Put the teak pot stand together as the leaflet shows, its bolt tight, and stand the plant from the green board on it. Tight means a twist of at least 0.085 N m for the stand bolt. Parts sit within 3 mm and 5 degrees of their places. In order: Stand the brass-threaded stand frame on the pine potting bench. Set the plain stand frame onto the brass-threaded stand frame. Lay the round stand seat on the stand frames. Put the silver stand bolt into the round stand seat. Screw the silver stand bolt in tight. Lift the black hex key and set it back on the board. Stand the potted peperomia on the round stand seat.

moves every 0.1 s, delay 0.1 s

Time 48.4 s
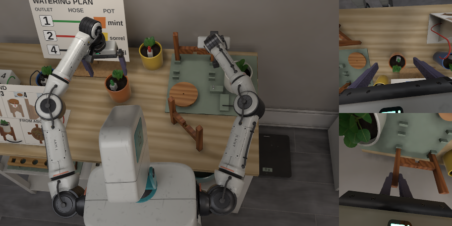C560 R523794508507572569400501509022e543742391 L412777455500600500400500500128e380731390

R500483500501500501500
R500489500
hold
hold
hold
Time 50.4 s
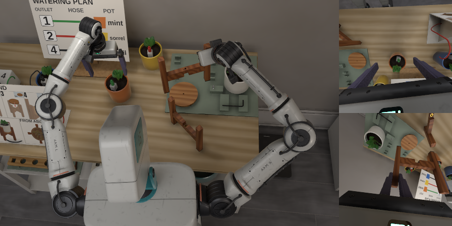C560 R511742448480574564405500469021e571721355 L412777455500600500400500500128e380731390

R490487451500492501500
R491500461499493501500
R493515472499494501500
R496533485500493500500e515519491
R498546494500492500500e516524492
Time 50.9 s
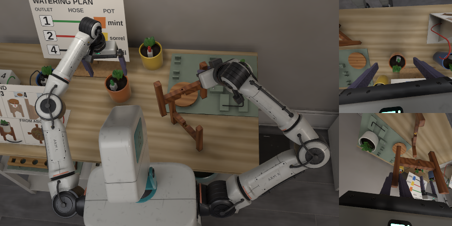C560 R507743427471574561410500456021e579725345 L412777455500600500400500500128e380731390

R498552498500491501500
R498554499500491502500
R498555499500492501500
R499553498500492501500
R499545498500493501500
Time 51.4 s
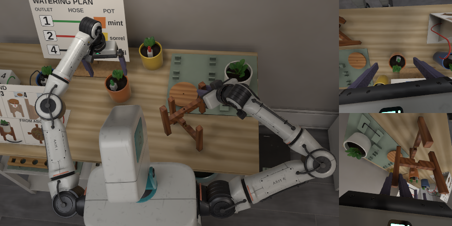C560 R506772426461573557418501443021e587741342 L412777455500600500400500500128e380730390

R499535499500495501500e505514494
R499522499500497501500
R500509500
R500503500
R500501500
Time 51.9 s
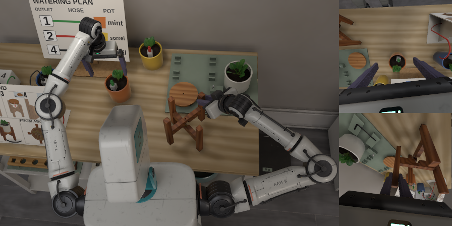C560 R506786426457572554422500437021e590749339 L412777455500600500400500500128e380730390

hold
hold
hold
R500509499499499500500
R499519499
R499518500
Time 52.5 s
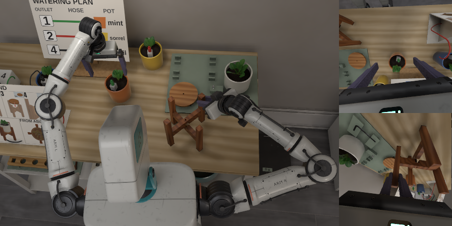C560 R506789426457573553423500437021e590749340 L412777455500600500400500500128e380730390

R500511500
R500508499
R500509499
R500509499
R500507500
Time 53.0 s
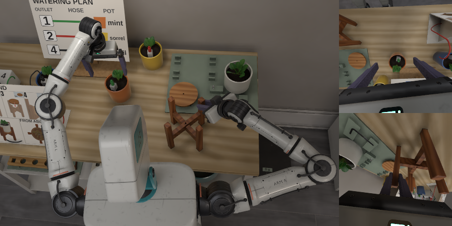C560 R505795426457572554422500437021e590752339 L412777455500600500400500500128e380730390

R500504500
R500502500500500500521
R500501499
hold
hold
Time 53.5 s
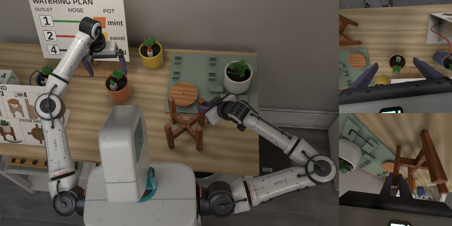C560 R505797426456572554422500437021e591752339 L412777455500600500400500500128e380730390

hold
hold
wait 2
R505490493
R511480486500499499500
R511473486499497497500
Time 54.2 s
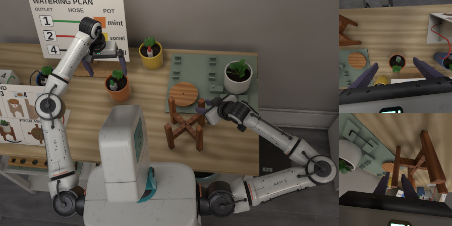C560 R506797425457572553422500437042e591753338 L412777455500600500400500500128e380730390

R507471491497496494500
R498476503497494491500e492473518
R489483516497493490500e485463531
R481494528495492489500e475457544
R475504536495490487500e465459553
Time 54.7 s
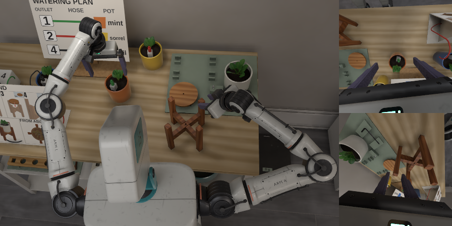C560 R507783423461579547429507430042e588744342 L412777455500600500400500500128e380730390

R472512540495489487500e459467555
R472516539495489487500
R473519538494489488500
R474520538494488488540
R475523537494488489540
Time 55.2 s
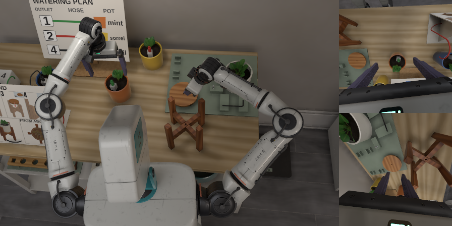C560 R492789443474592531447513416042e564729371 L412777455500600500400500500128e380730390

R475527535494488489540
R478533532493488489540e442518536
R482539526493487490540e443523531
R490546516493487491540e454529524
R497549507493488491540e463531518
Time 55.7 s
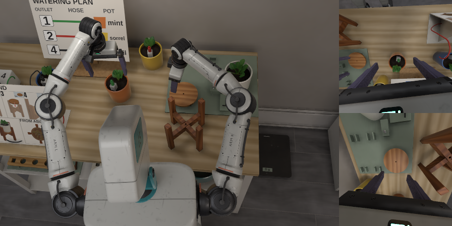C560 R479805461489599512472509404082e532737392 L412777455500600500400500500128e380730390

R501544502494490493540e473527512
R502535500495492495535
R502521500497495497500
R501510500
R500503500500500499500
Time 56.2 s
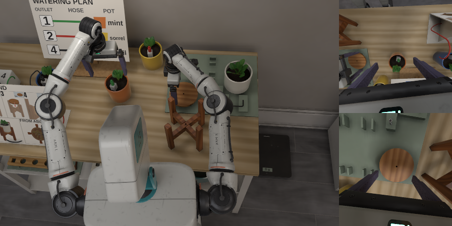C560 R478825462499600500490500401122e518750398 L412777455500600500400500500128e380730390

hold
hold
hold
hold
R500507500
R500513500
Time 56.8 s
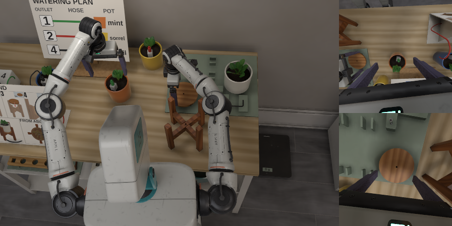C560 R478826462500600500490500401128e517751398 L412777455500600500400500500128e380730390

R500515500
R500512501501500500500
R500508500
R500504500
hold
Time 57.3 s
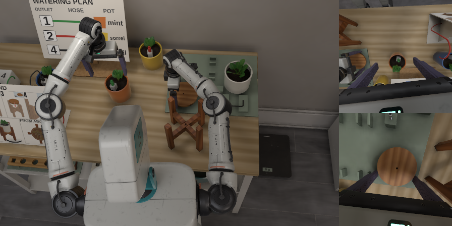C560 R478832462500600501490501401128e518754399 L412777455500600500400500500128e380730390

R500501500
hold
R500500500500500500484
hold
hold
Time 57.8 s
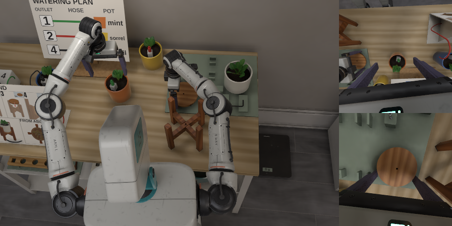C560 R479833462500600501490501401128e518754399 L412777455500600500400500500128e380730390

hold
hold
hold
R500494500
R500484500
R500482500
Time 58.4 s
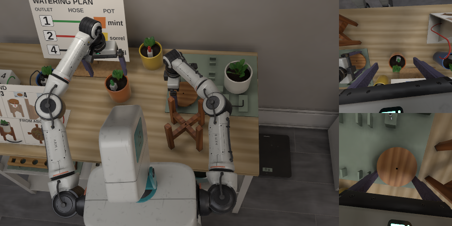C560 R478832462500600501490501401123e518754399 L412777455500600500400500500128e380730390

R500490500
hold
hold
hold
R500483500
R500466500e498483496
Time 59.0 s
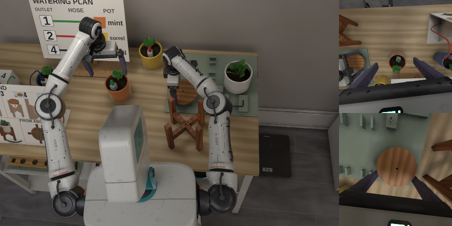C560 R478827462500600501490501401123e518752398 L412777455500600500400500500128e380730390

R500454500e494477495
R500451499e492478494
R501449500e488481495
R500450499500501500500e485482495
R500451495500506500500
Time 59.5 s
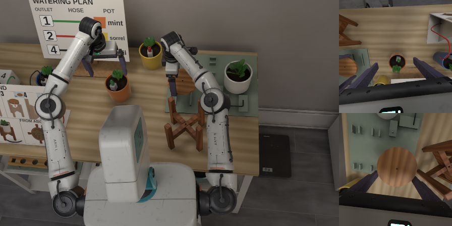C560 R479804462500600501490501401123e515741396 L412777455500600500400500500128e380730390

R501455489500512500500
R503462478499516500500
R504470467499518500500
R504480460500518500500e539470481
R504488455499517500500e538473478
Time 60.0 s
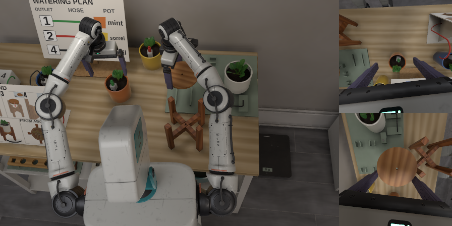C560 R480781453500600501467501406123e520729391 L412777455500600500400500500128e380730390

R504494453499517500500e536480478
R504499453499517500500e533485479
R504507455498517500500e529488480
R504515458498518501500e526492482
R503526468499517501500e520498488
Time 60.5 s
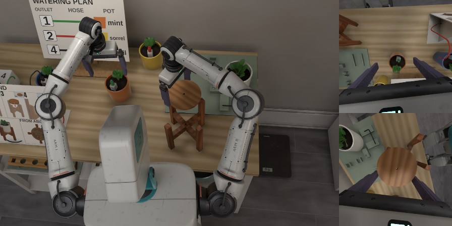C560 R483779429501600501439502421123e539717379 L412777455500600500400500500128e380730390

R502536479499515500500e513504496
R501545489499510500500e507510504
R500548496499505500500e504514509
R500542499e502513510
R500533500e501511508
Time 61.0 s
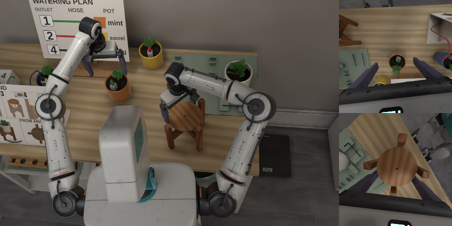C560 R484799418501600500422501437123e546720378 L412777455500600500400500500128e380731390

R500520500e501507505
R500510500e501503502
hold
hold
hold
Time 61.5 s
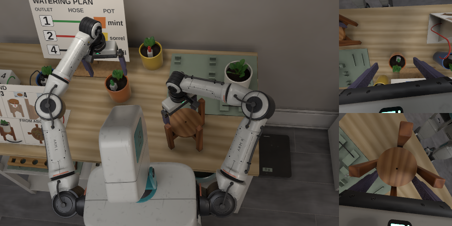C560 R484809418501600500422501438123e546723381 L412777455500600500400500500128e380730390

hold
R500500500
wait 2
R499504500
R499507500
R500506500
R500503500500500500510
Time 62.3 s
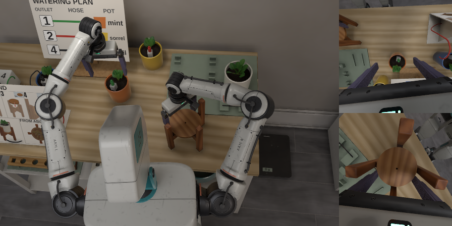C560 R484811418501600500422501437123e546724381 L412777455500600500400500500128e380730390

hold
hold
hold
hold
hold
hold
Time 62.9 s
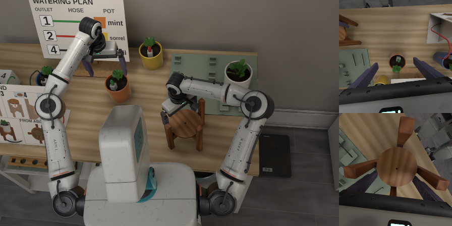C560 R484812418501600500422501437128e546724381 L412777455500600500400500500128e380730390

hold
R501486503500498500500
R503473507500496500500
R511468516500491500500
R520469526500487500460e504499497
R527473534500485500460e503502499
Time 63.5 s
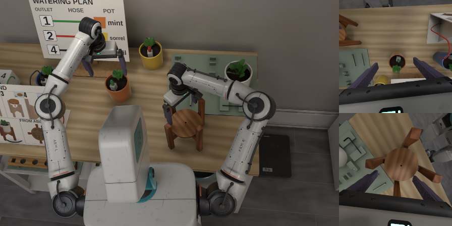C560 R487801424500600500429500430128e547723380 L412777455500600500400500500128e380730390

R529476537500484500460e501505503
R531479538500484500500e498507506
R532482539501484499500e493507508
R532484540501484499460e489508511
R532486540501484499460e484509514
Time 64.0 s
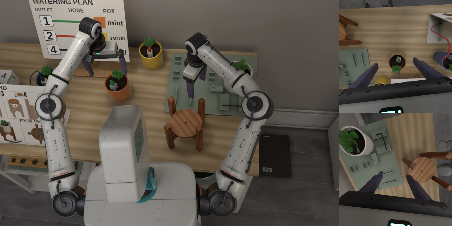C560 R503788444500600500453500412088e546726382 L412777455500600500400500500128e380731390

R531491538501485499460e479511515
R529495536501486499460e474514517
R525504532501487499466
R521516527501487499500
R515530518501487499500
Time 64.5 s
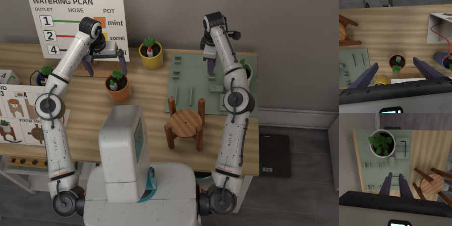C560 R518786464499600499478499402024e534734391 L412777455500600500400500500128e380730390

R507543510501486499500
R502551504501484499500
R500553502501484499500e518517500
R500548501501486500500e513515501
R500540500500489500500
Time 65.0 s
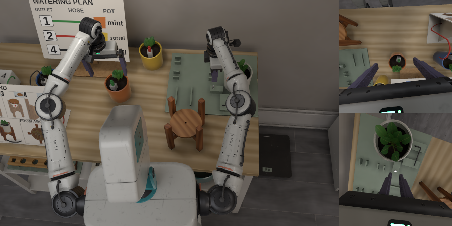C560 R521811467501600500506500400024e536745394 L412777455500600500400500500128e380730390

R500527500500493500500
R499514500500496500500
R500505500
R500501500
R500500500
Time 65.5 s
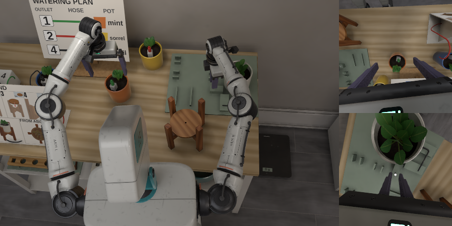C560 R521821467500600500516500401024e539750395 L412777455500600500400500500128e380730390

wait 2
R500508500
R499515500501500501500
R499513500
R500506500
hold
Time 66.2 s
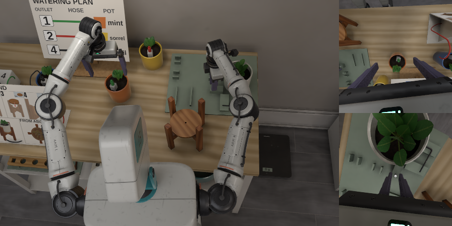C560 R521826467500600501516501401024e540752395 L412777455500600500400500500128e380730390

hold
R500500500500500500476
hold
hold
hold
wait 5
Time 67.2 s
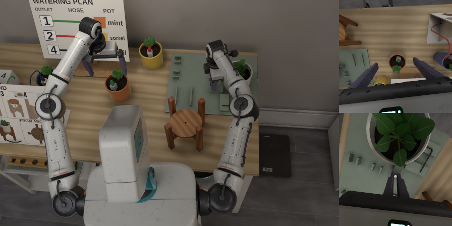C560 R521826467500600501516501401009e540752395 L412777455500600500400500500128e380730390

hold
R500498500
R500492500
R500484500
R500481500
R500482500
